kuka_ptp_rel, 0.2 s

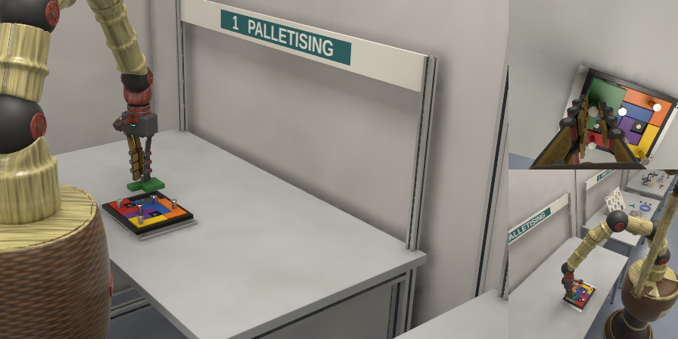R joints -66 26 35 85 -1 33 16, 271 532 98, 1 0 -100, 77 -64 1, 15. Torso joints 350. Base. Camera 306 -1392 888, 14 92 -38, 99 -14 1

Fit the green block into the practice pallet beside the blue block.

PTP_REL {A1 0.04, A2 1.41, A3 0.35, A4 -0.76, A5 0.38, A6 -0.89, A7 -0.39}
GRIP(8.1)
